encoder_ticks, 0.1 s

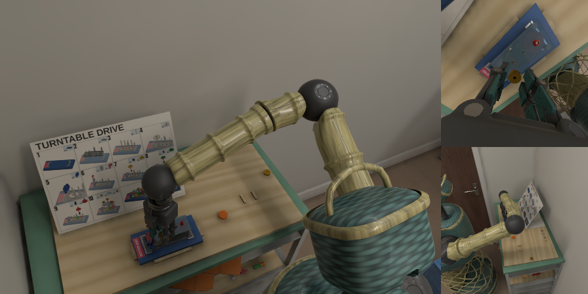R joints 116 5 81 111 -68 -75 156, 484 233 110, 0 0 -100, -82 -57 0, 31. Torso joints 484. Camera -80 359 1059, 63 -32 -71, -37 -92 8
3365,2107,2965,3316,1278,1197,3827,31,484

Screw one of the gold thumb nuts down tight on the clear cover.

3328,2112,2996,3317,1251,1159,3547,31,484
